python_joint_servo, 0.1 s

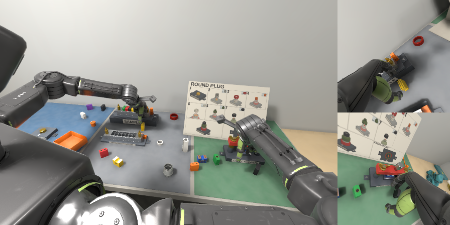R joints 108 74 -113 101 63 -61 58, 518 -438 987, -1 0 -100, 92 -38 -1, 50, tips 15 15 124, 24 79 125, 6 79 125, -10 40 66, -21 39 60. L joints 97 20 -106 82 60 -70 86, 614 79 966, 1 -1 -100, -97 -25 -1, 50, tips 15 -15 125, 23 -79 125, 6 -79 126, -10 -41 66, -22 -39 60. Torso joints 432. Base. Camera -27 -326 1463, 79 31 -52, 37 -93 2
right.servo_j([1.892, 1.287, -1.977, 1.761, 1.101, -1.068, 1.011])
right.gripper.move(0.050)
right.move_thumb(0.015, 0.015, 0.124)
right.move_index(0.024, 0.079, 0.125)
right.move_middle(0.006, 0.079, 0.125)
right.move_ring(-0.010, 0.040, 0.066)
right.move_little(-0.021, 0.039, 0.060)
left.servo_j([1.691, 0.347, -1.847, 1.424, 1.051, -1.227, 1.493])
left.gripper.move(0.050)
left.move_thumb(0.015, -0.015, 0.125)
left.move_index(0.023, -0.079, 0.125)
left.move_middle(0.006, -0.079, 0.126)
left.move_ring(-0.010, -0.041, 0.066)
left.move_little(-0.022, -0.039, 0.060)
torso.move(0.432)
base.move(0.000, 0.000, 0.000)

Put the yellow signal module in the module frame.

right.servo_j([1.836, 1.291, -1.962, 1.566, 1.222, -0.914, 0.739])
right.move_thumb(0.014, 0.015, 0.124)
right.move_ring(-0.010, 0.041, 0.066)
left.servo_j([1.676, 0.297, -1.844, 1.360, 1.052, -1.268, 1.545])
left.gripper.move(0.049)
left.move_ring(-0.010, -0.041, 0.065)
left.move_little(-0.021, -0.039, 0.060)
